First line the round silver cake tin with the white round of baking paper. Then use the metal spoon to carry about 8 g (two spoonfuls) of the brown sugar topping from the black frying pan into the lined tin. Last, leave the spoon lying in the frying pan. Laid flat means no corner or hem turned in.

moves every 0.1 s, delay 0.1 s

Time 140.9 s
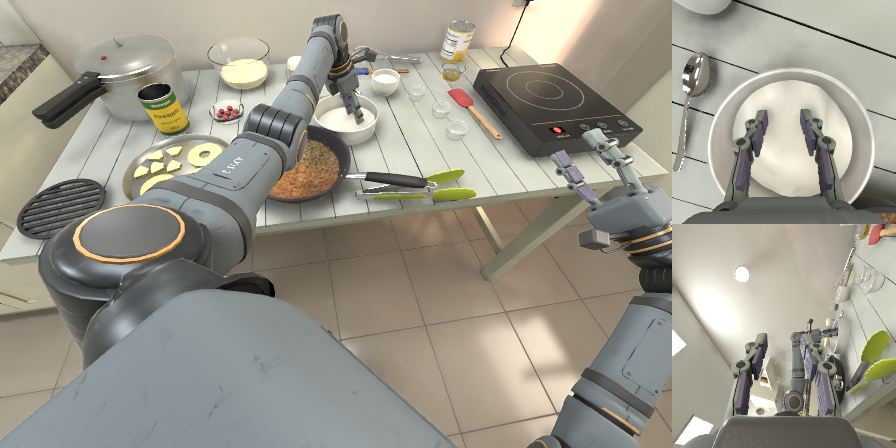C556 R599570337461474588489597524045e570611228 L514612430530594516546500411044e474568343

L502478485
L501486490
hold
hold
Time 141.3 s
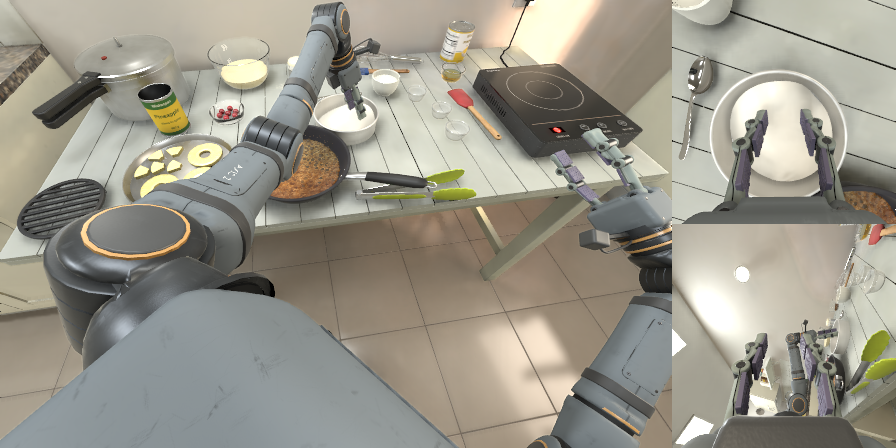C556 R599570337461474588489597524045e571611228 L515606426530594516546500411044e472573342

hold
hold
L502497503500499499486
L505497508500498499500
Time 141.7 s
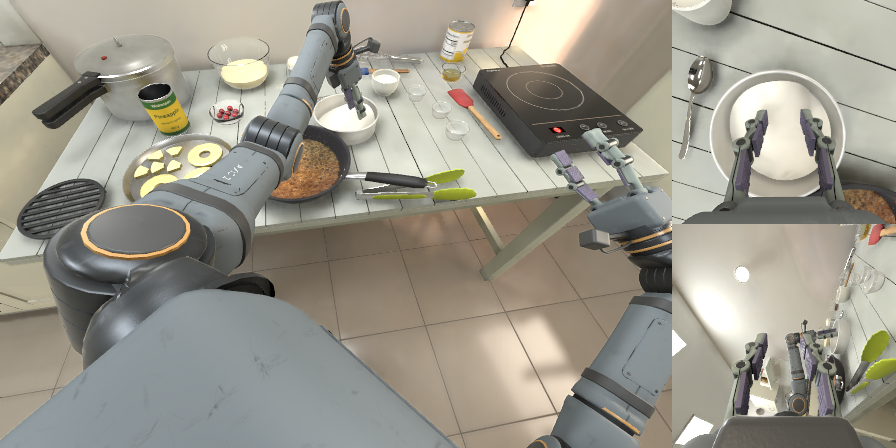C556 R599570337461474588489597524045e571611228 L515606426530594516546500411044e472572342

L509497515501497499500
L512499518501497499500
L510505515502497499500
L508512509
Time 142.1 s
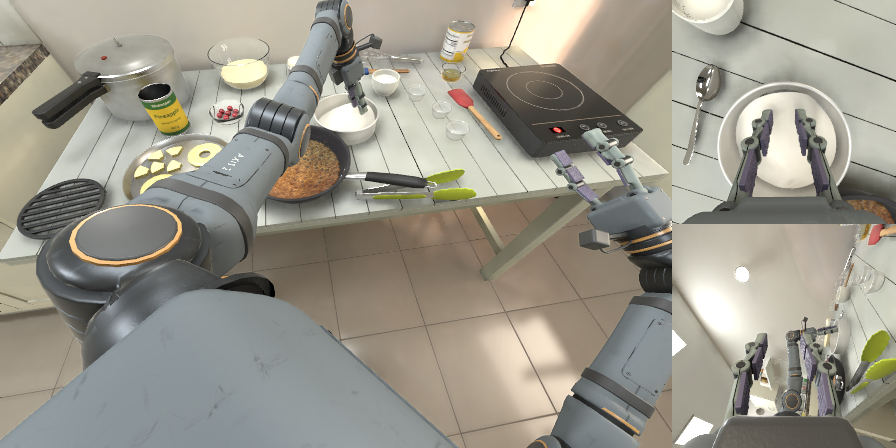C556 R599570337462474589489597524045e571611228 L517606431531594516549499413030e476565344

L504517503
L502518500
L499510497
L496500493
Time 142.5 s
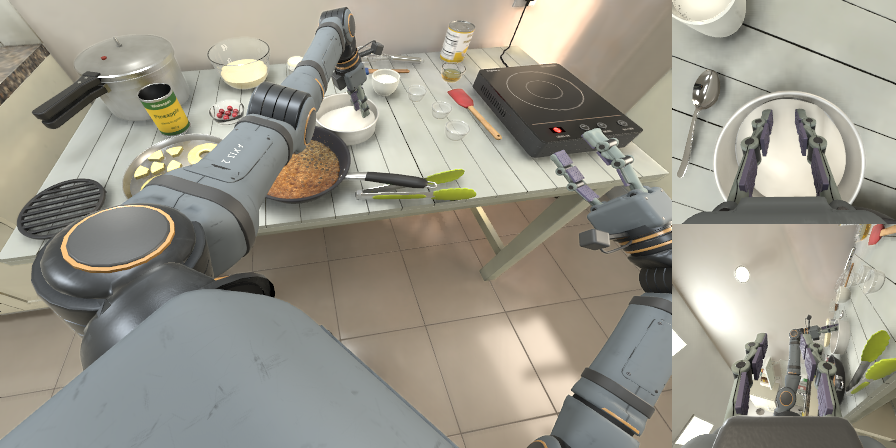C556 R599570337462474589489597524045e570611228 L519611433531593518550500413030e478559345

L494487486
L492480478
L495482470
L498488465
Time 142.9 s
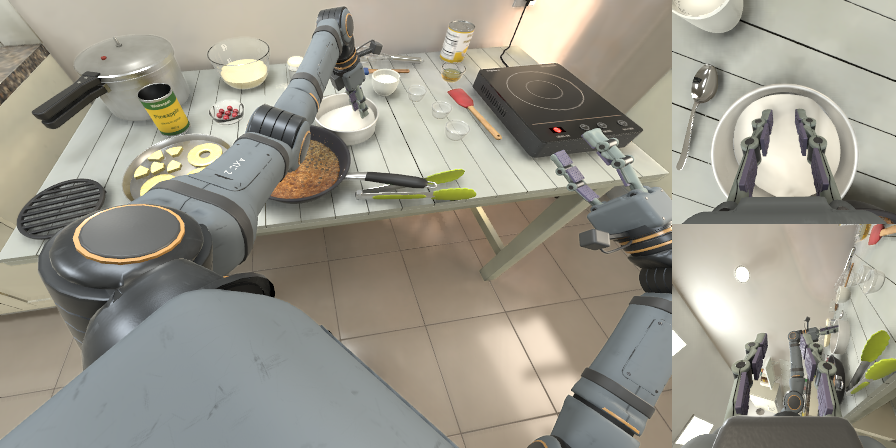C556 R599570337461474588489597524045e570611228 L517608430531593518550501413030e475568343

L504495465
L508499468
L513500474
L517500480
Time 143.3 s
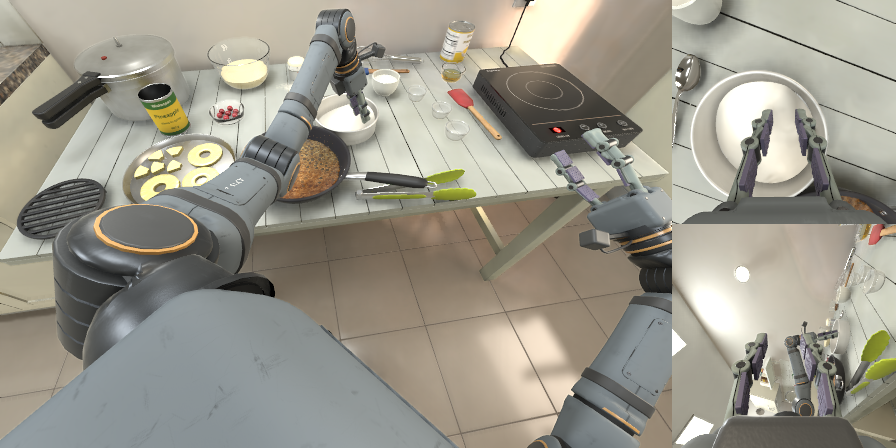C556 R599570337461474588489597524045e571611228 L518607420531593519550501413030e470580339

L519499484
L520499486
L520498486
L519495488
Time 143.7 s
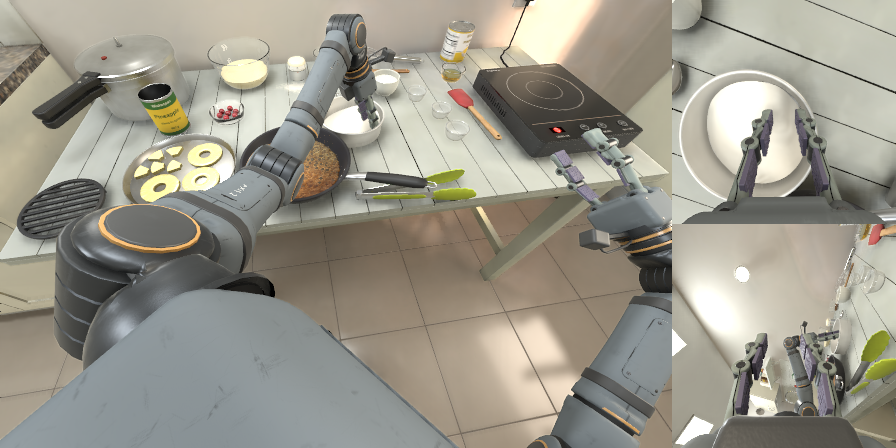C556 R599570337461474588489597524045e571611228 L524607415531593518550500413030e471583337

L513485491
L506476495
L500473498
L498476500
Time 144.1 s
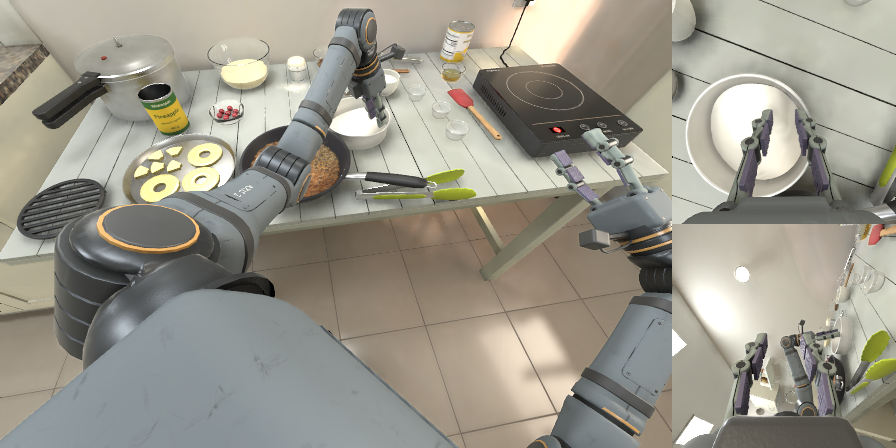C556 R599570337462474588489596524045e570611228 L528603413531593518550500413030e474583337

L497484500
hold
hold
hold
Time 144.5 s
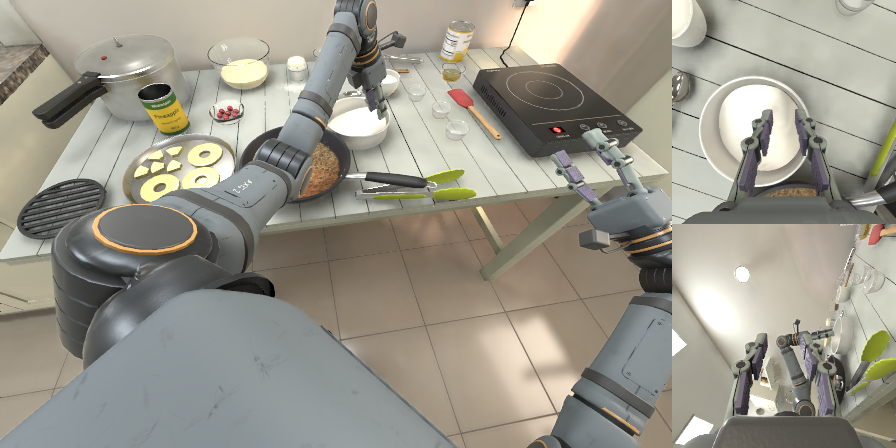C556 R599570337462474588489597524045e571611228 L527598413531593518550500413030e475581338

hold
hold
hold
hold
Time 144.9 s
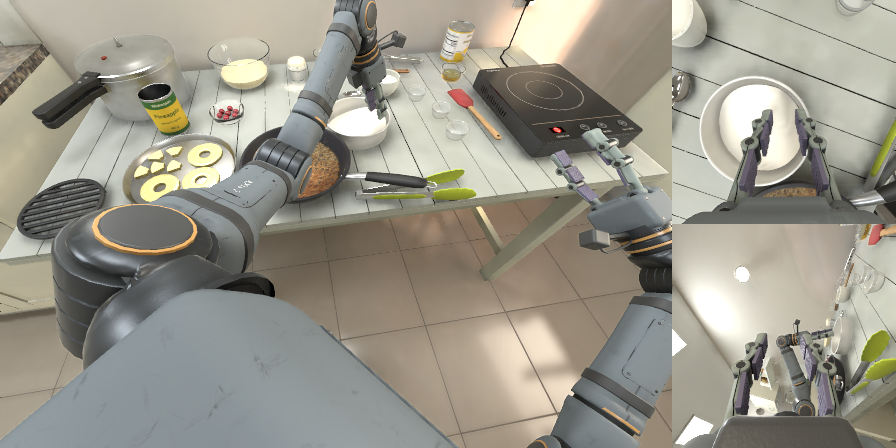C556 R599570337462474588489597524045e571611228 L527598413531593518550500413030e475581338

L499499500
hold
hold
hold
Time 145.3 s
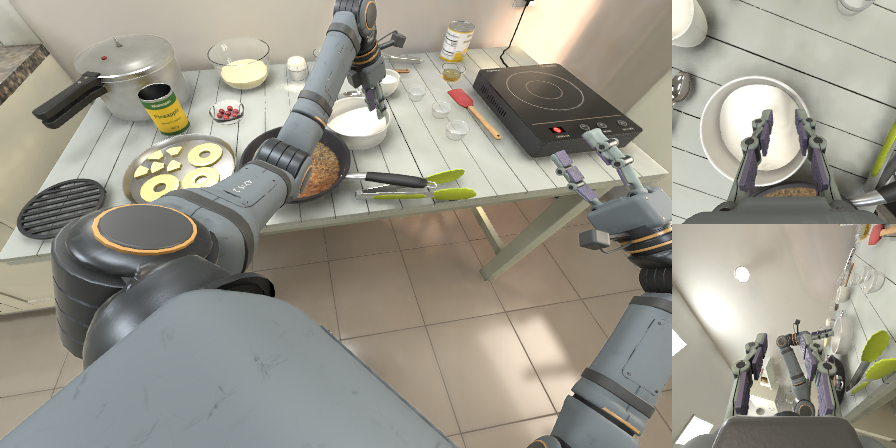C556 R599570337462474588489597524045e571611228 L527598413531593518550500413030e475580338

hold
L494498504502499500470
L487498512504498501500
L474497525509496502500
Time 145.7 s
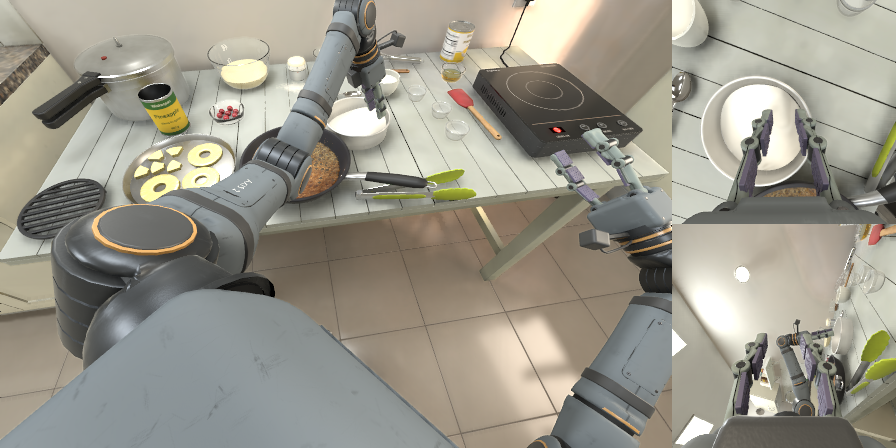C556 R599570337462474588489597524045e570611228 L526598414531593519550501413030e475580338

L462496538513494503500
L453495547517493504500
L448494553519492505500
L446494554520491505500
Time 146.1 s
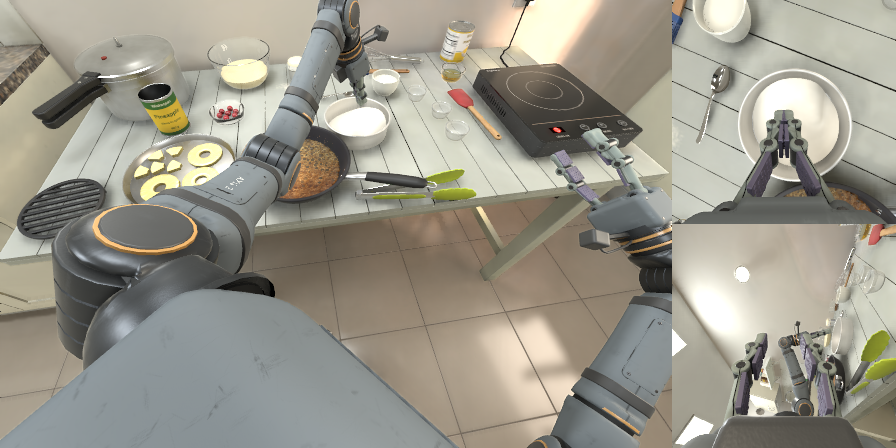C556 R599570337461474588489597524045e570611228 L515597426527591532555513417000e470579340

L446495555521491505500
L446495555521491505500
L446496555521491506500
L449498553519492505500
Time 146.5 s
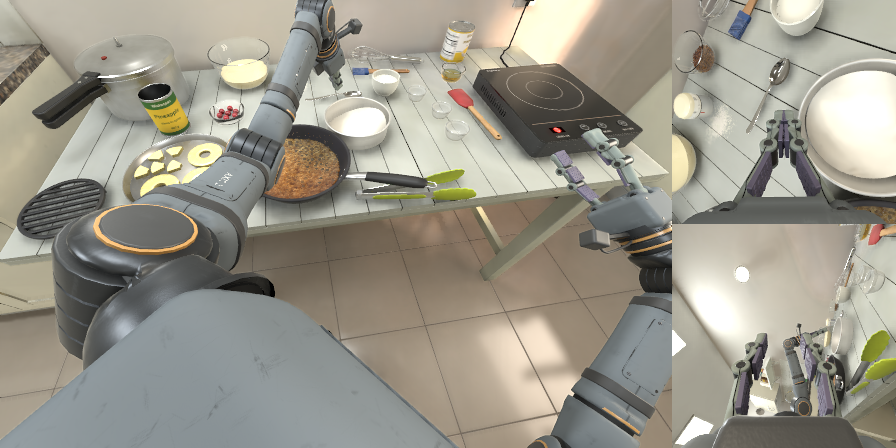C556 R599570337461474589489597524045e571611228 L499596443519583552561532427000e463578341

L455503549518493505500
L465514541514494504500
L477524532510496503500
L488526521506497501500
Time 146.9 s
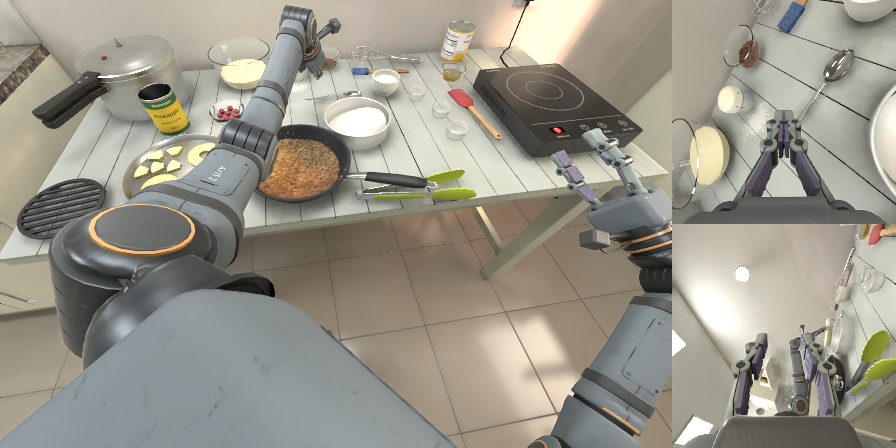C556 R599570337462474589489597524045e571611228 L486598459511574567564546439000e461574343

L496523512
L500514504
hold
hold
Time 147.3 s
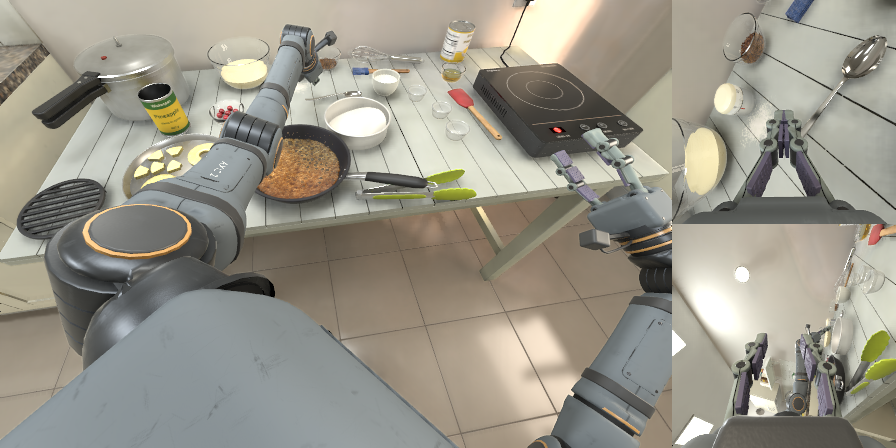C556 R599570337462474589489597524045e571611228 L484606463509571570565549441000e463571344

L500500498
hold
hold
hold
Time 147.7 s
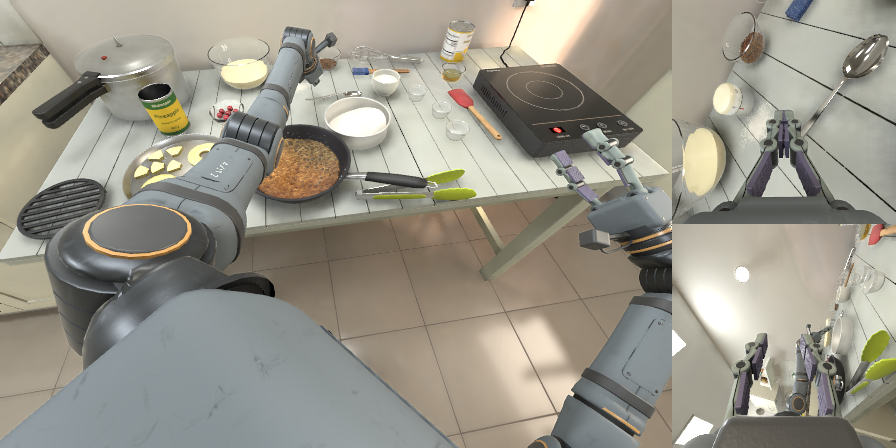C556 R599570337462474589489597524045e571611228 L484606464509571570565549442000e464571344

hold
hold
L500498497
hold
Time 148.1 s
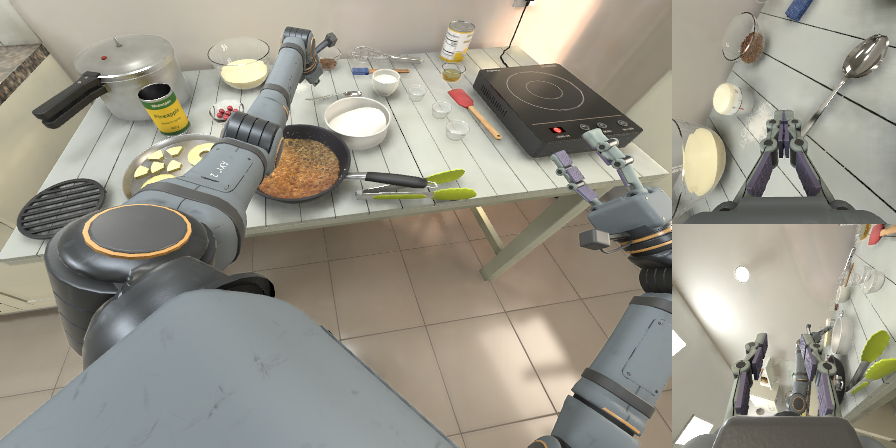C556 R599570337461474588489597524045e571611228 L484606464509571570565549442000e464571344

L500497497
L500497497
hold
hold
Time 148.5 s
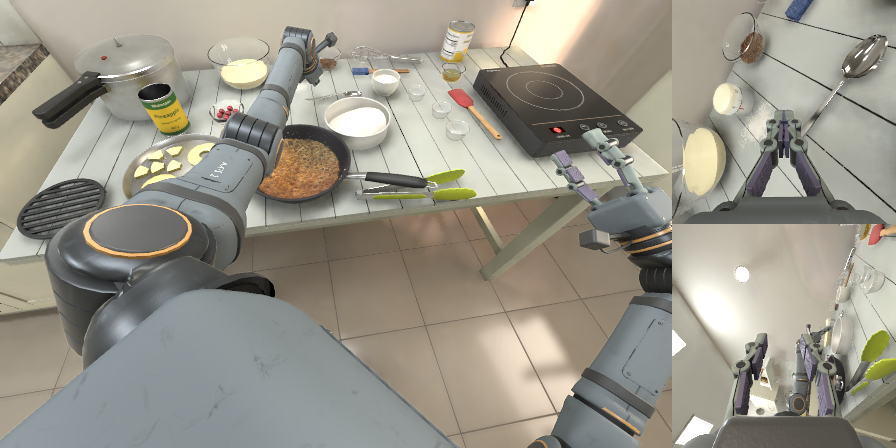C556 R599570337461474588489597524045e571611228 L484606463509571570565549442000e464572344

hold
L500502498
L500508498
L499516499
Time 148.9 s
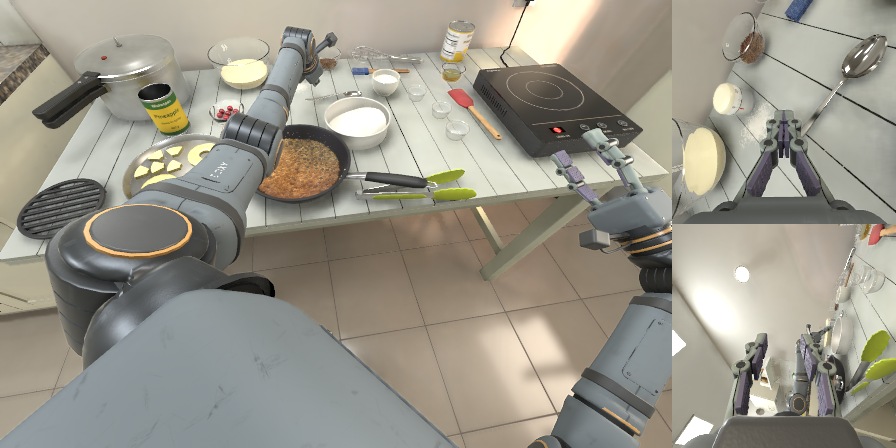C556 R599570337461474588489597524045e571611228 L484606463509571570565549442000e463572343

L499522499
L500522497499500501500
L501518493497500501500
L501511486493500501500
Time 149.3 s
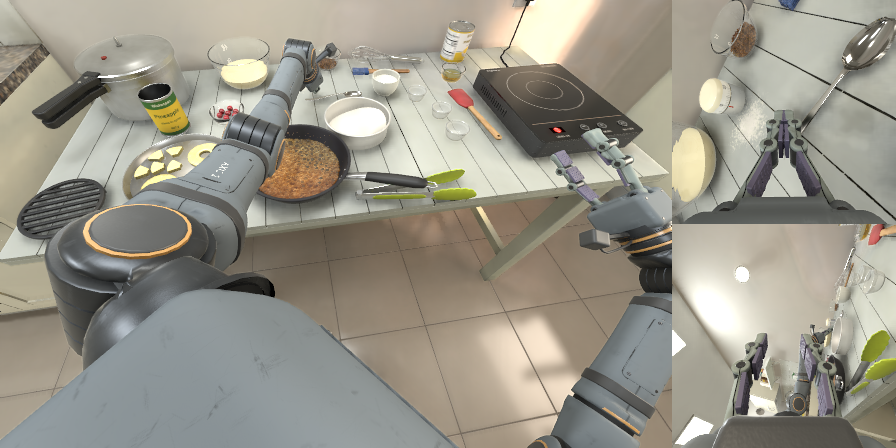C556 R599570337462474589489597524045e571611228 L484613464509571569565549441000e464572343

L502504481489500501500
L503501476486500501500
L504499475485500501500
L507499474486500501500
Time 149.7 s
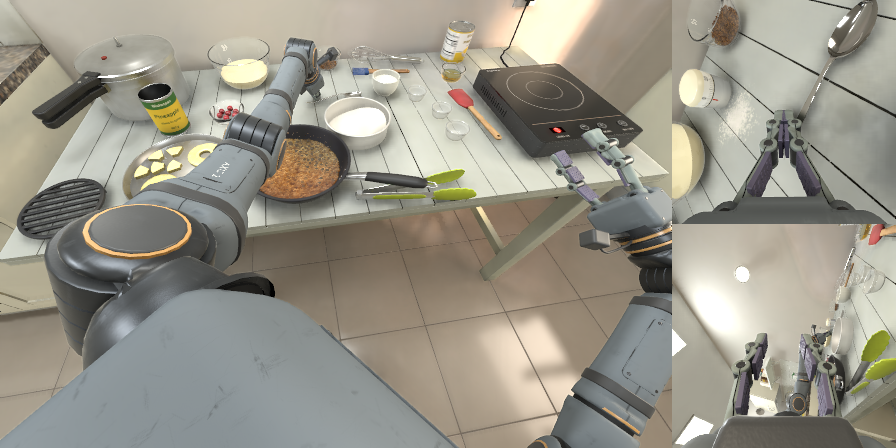C556 R599570337461474588489597524045e571611228 L485615459508579561564543436000e465572343

L508499473487500501500
L510499474489500500500
L510497475492500500500
L509490480494501499500
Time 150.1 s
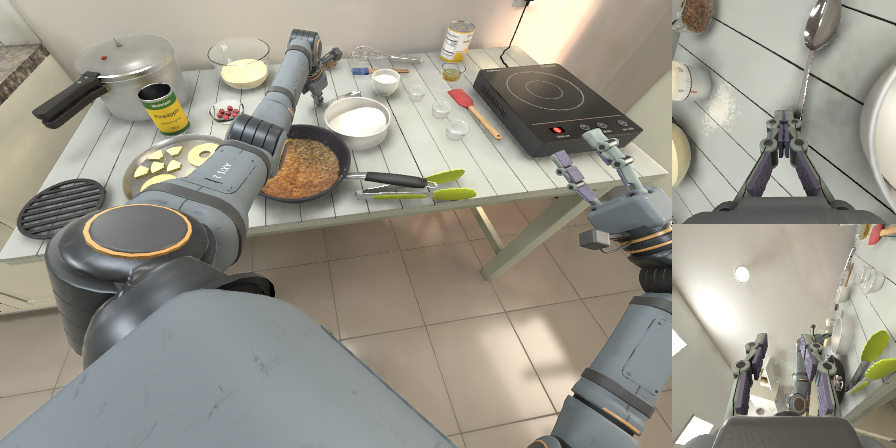C556 R599570337461474588489597524045e571611228 L487615451507586550564535431000e465572343

L508482486497501499521
L511474495500504495500
L516470501502506492500
L524471506504510488500
